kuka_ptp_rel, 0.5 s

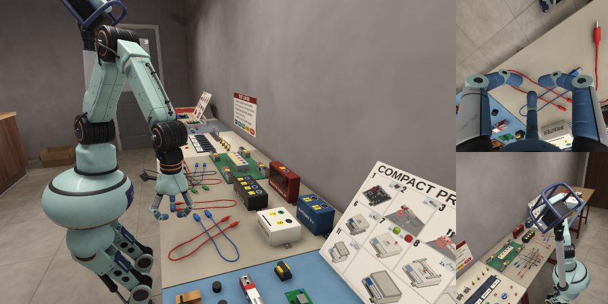R joints 57 30 106 7 44 -91, 244 -399 87, -4 3 -100, 88 48 -2, 27, tips 0 -25 133, 17 10 133, -17 10 133. Torso joints 287. Base. Camera 242 -1034 499, 25 91 -33, 96 -27 -1

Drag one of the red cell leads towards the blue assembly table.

PTP_REL {A1 5.43, A2 6.99, A3 -7.55, A4 1.37, A5 -1.55, A6 -0.73}
GRIP(12.6)
SET_thumb({thumb_x 0.0, thumb_y 6.5, thumb_z -2.7})
SET_index({index_x -6.9, index_y -4.7, index_z -4.8})
SET_middle({middle_x 6.9, middle_y -3.9, middle_z -4.7})
